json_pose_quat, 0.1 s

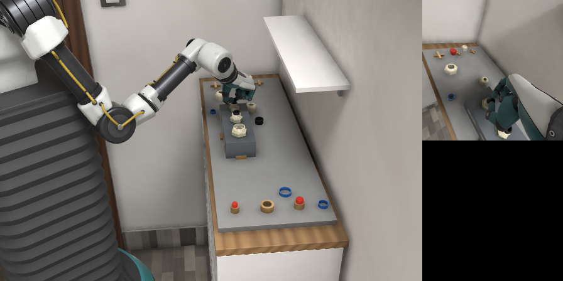R 531 -257 95, 1 22 -98, 100 0 1, 2, tips 18 34 106, 19 57 108, 6 44 67, -9 41 59, -21 40 54. Base. Camera -264 -1292 796, 47 70 -54, 81 -58 -3
{"arm": {"position": [0.531, -0.257, 0.095], "rotation": [0.073, -0.703, -0.702, -0.080], "gripper": 0.002, "thumb": [0.018, 0.034, 0.106], "index": [0.019, 0.057, 0.108], "middle": [0.006, 0.044, 0.067], "ring": [-0.009, 0.041, 0.059], "little": [-0.021, 0.040, 0.054]}, "base": [0.000, 0.000, 0.000]}

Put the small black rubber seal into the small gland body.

{"arm": {"position": [0.531, -0.255, 0.093], "rotation": [0.012, -0.707, -0.707, -0.016], "gripper": 0.000, "thumb": [0.018, 0.034, 0.105], "index": [0.018, 0.054, 0.107], "ring": [-0.010, 0.041, 0.059]}, "base": [0.000, 0.000, -0.001]}
